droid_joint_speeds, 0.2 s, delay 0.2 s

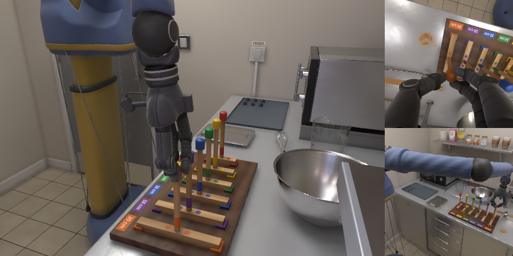R joints 99 80 -112 72 -72 8 -12, 640 -892 203, 11 4 -99, -8 100 3, 7, tips 0 -15 175, 15 17 176, -15 12 176. Torso joints 921. Base. Camera 809 -1371 498, -25 89 -38, 96 27 0

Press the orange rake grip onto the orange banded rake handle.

[0.06, 0.03, 0.05, 0.05, -0.09, -0.04, 0.01, 1.00, 0.000, 0.000, 0.000, 0.000, 0.000, 0.000, 0.000, 0.000, 0.000, 0.001, 0.000, 0.000, 0.00]
